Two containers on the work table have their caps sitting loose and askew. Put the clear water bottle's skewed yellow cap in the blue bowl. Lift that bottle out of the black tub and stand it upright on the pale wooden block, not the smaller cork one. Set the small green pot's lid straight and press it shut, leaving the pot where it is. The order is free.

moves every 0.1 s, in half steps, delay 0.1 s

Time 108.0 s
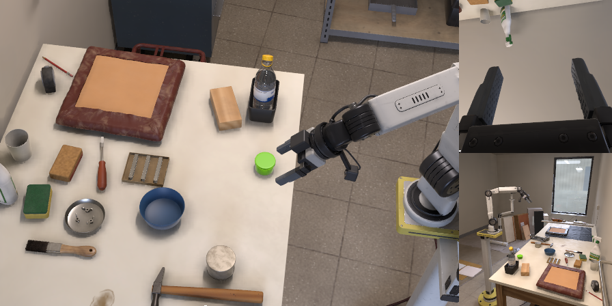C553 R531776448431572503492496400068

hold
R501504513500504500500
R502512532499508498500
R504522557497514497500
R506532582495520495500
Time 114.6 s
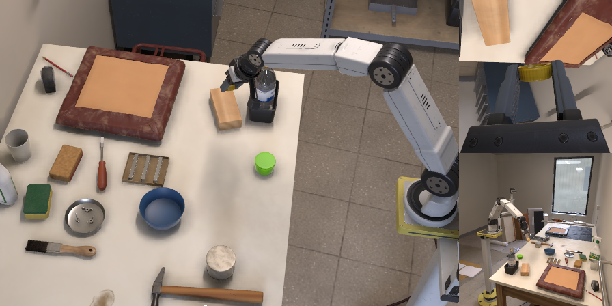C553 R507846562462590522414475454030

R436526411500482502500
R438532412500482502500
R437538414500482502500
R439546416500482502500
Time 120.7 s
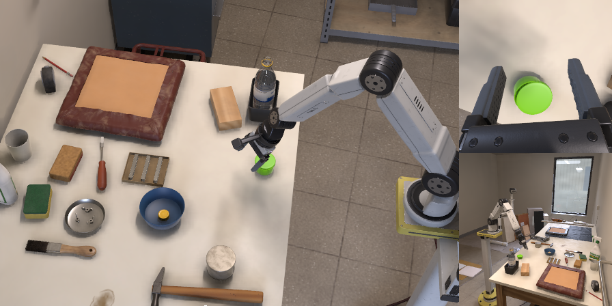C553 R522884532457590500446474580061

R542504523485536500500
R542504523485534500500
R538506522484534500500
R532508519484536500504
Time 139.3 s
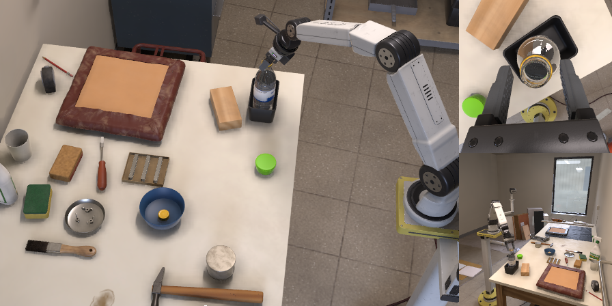C553 R537857599464590525557500582046

hold
R502500500500500500460
R502500500500500500460
R500500500500500500460
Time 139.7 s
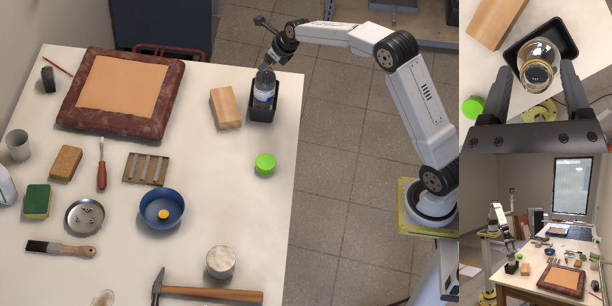C553 R536858600464590525557500583046

R500500500500500500490
R500500500500500500490
R500500500500500500490
hold
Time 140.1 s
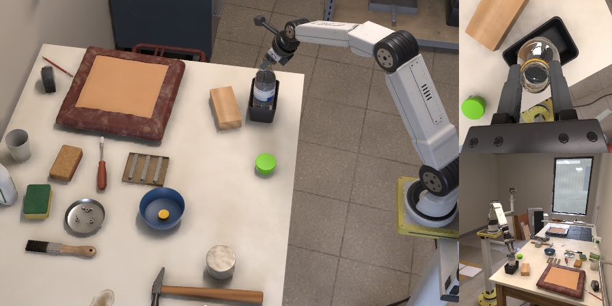C553 R536858600464590525556500583025

hold
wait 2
R500484500
R500468500
R500446502
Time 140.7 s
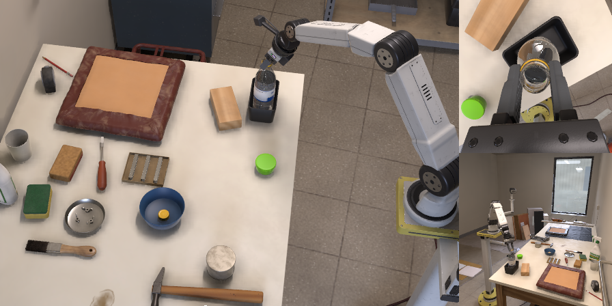C553 R536858599464590524556500583025

R500432500
R498422500
R492422500
R470434496502496500500
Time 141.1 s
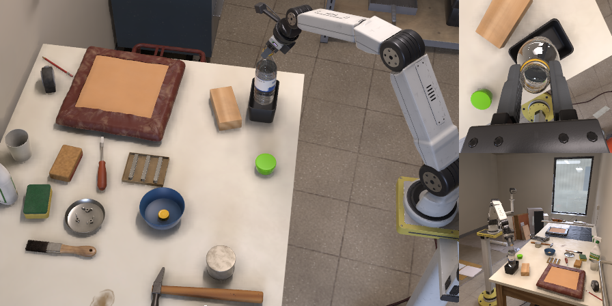C553 R536845599464590524557500582025

R446452492502492500500
R424478489500488500500
R414498488500486500500
R413512486500484500500
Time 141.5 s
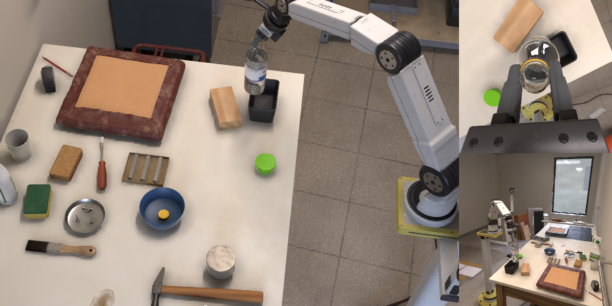C553 R526835598463590523552500585025

R421518488501486502500
R438528490501490502500
R458534493
R478530496
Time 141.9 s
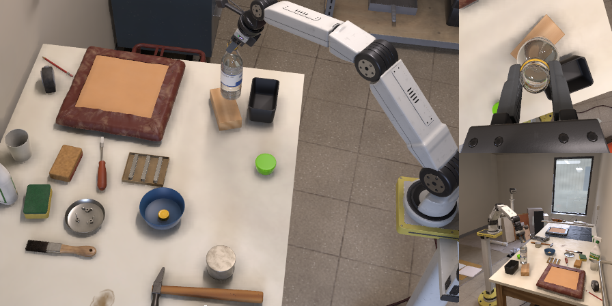C553 R510839596460590519544500590025

R494522500
R500510500
hold
hold
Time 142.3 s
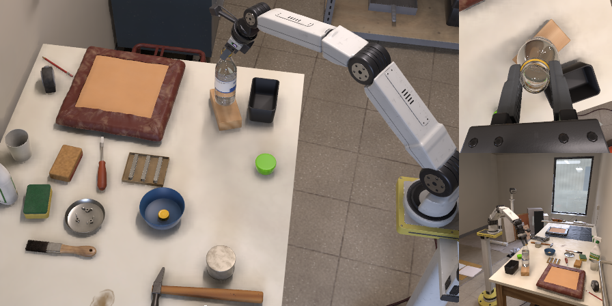C553 R507845595460590519543500590025

R502506500498500500500
R503516503
R503518503498500500500
R502512500
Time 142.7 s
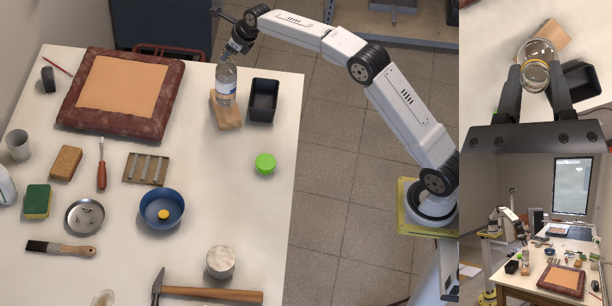C553 R507847595460590518543501590025

R500510500
R500510500500500500529
R500506500
hold
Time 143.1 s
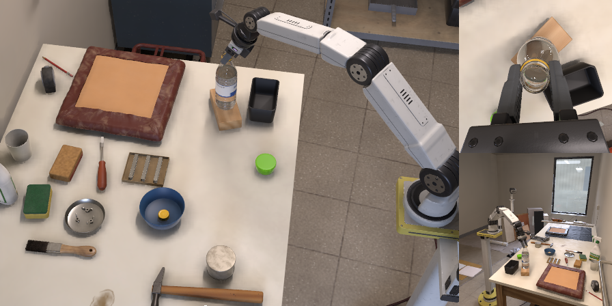C553 R507849596460590518543501590034

hold
hold
hold
R507486498
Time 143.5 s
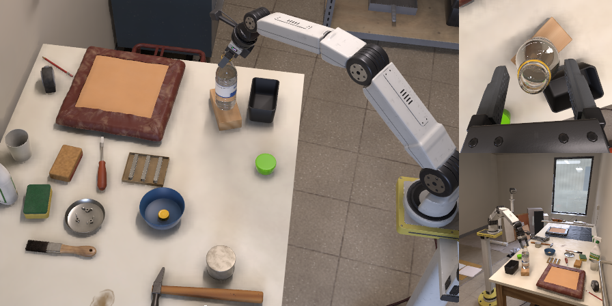C553 R507850596460590518543501590054

R516466494500500500504
R525444490
R531430485500500500507
R533422484
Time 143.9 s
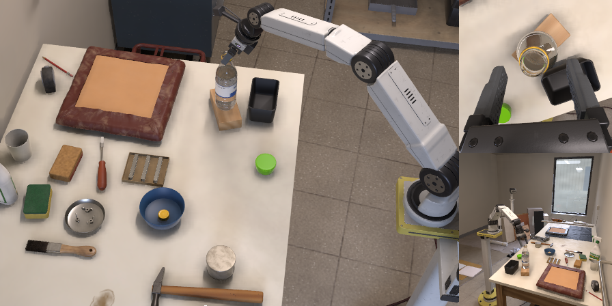C553 R510843594460590518543501590058

R533426486500500498503
R525444490
R517464492
R507482496
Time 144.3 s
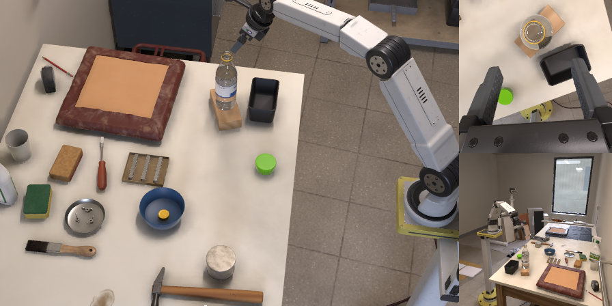C553 R516829592461590518543500590068

hold
hold
hold
R500500500
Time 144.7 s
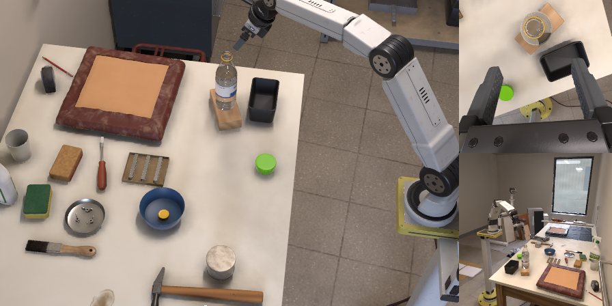C553 R518826591461590518543500590068

hold
hold
hold
hold
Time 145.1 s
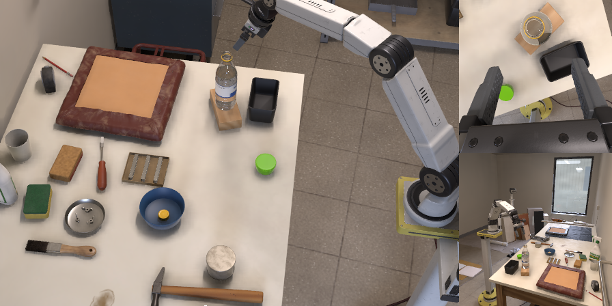C553 R518826591461590518543500590068

hold
hold
hold
hold
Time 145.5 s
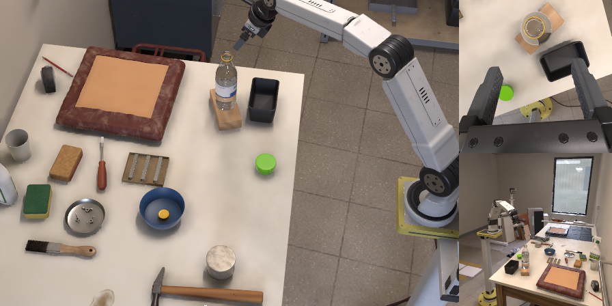C553 R518826591461590518543500590068

done
